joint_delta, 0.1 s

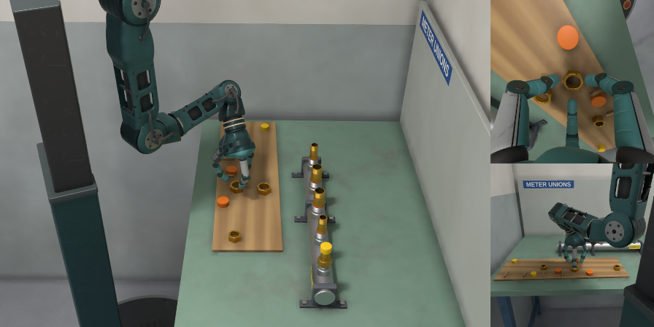R joints -20 -7 105 -40 -108 -82, 327 20 874, 0 0 -100, -5 100 0, 48, tips 0 -33 152, 28 16 153, -28 16 152. Torso joints 811. Base. Camera -158 -1288 1960, 29 75 -60, 93 -36 0

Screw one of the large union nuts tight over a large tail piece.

R500501496501501505501t500500500i500500500m500500500 B500500500
